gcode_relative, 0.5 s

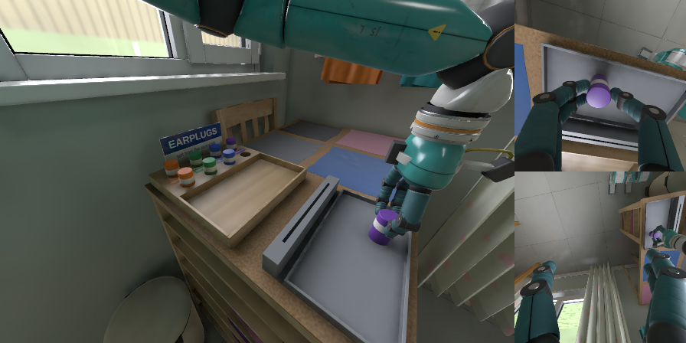R 428 -270 465, 0 0 -100, 0 100 0, 126, tips 0 -75 146, 12 74 147, -12 74 147. L 475 54 57, 0 0 -100, -95 -31 0, 28, tips 0 22 146, 12 -22 147, -12 -23 147. Base. Head 46 31. Camera 171 64 278, 59 61 -52, 72 -70 0

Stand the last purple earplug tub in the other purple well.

T2 G91 G1 X0.0 Y0.0 Z0.0 A0.0 B0.0 C0.0 S11.1
T2 M100 (thumb) 0.0 -8.5 -3.9
T2 M100 (index) 0.0 4.9 -1.7
T2 M100 (middle) 0.0 5.5 -2.0
